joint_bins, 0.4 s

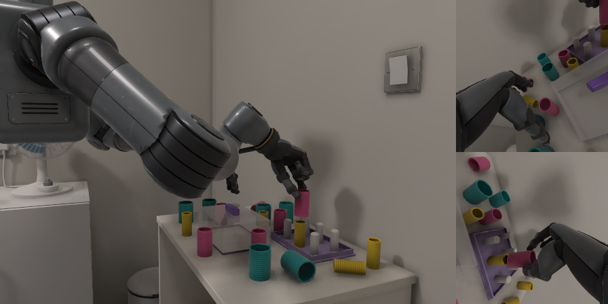R joints 25 51 -46 117 5 -74 34, 586 -212 139, 24 -43 -87, 93 35 9, 16, tips 16 22 124, 25 66 125, 6 44 64, -13 42 57. L joints 33 42 -62 121 12 -84 76, 502 56 96, 0 0 -100, -100 0 0, 96, tips 17 13 122, 29 -106 124, 6 -107 125, -18 -107 121. Torso joints 670. Camera 26 -845 319, 49 87 -10, 87 -49 1

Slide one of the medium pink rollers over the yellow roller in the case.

124 126 125 127 116 133 134 5 128 128 128 128 128 128 128 128 128 128 128 128 128 128 128 128 128 128 128 255 128 128 128 128 128 128 128 128 128 128 128 128 128
